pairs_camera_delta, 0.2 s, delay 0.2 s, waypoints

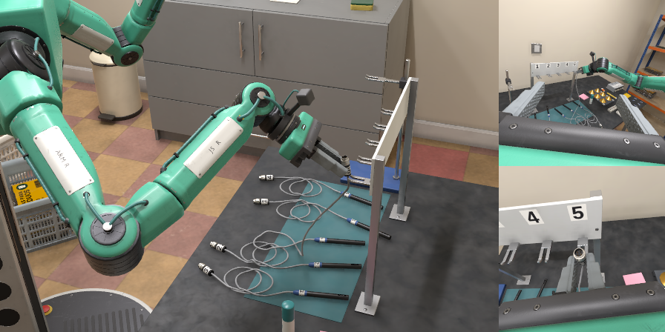R 178 2 1298, 82 57 10, -27 53 -80, 15. L -108 -473 1651, 46 54 -70, -89 27 -38, 110. Camera 1052, -4 -83 -56

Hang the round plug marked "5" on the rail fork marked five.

R: position x=+28 y=+6 z=-10 rotation rx=+3.6 ry=-5.4 rz=+7.9 grip=-15 | L: position x=-1 y=+0 z=+0 rotation rx=+0.0 ry=+0.1 rz=-0.1
